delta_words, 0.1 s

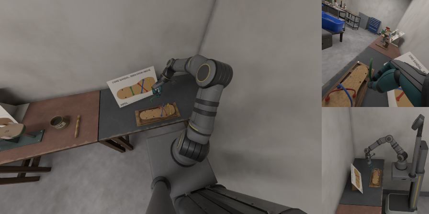R -23 582 430, 5 94 -33, -99 0 -14, 0, tips 13 31 105, 14 42 105, 6 37 55. Base. Camera 740, 0 86 51, 100 0 0

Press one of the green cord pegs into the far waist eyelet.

R left 24 down 3 near 20 tipnear 6 ccw 9 tipright 1t501509497i501492498m500500500 B500500500
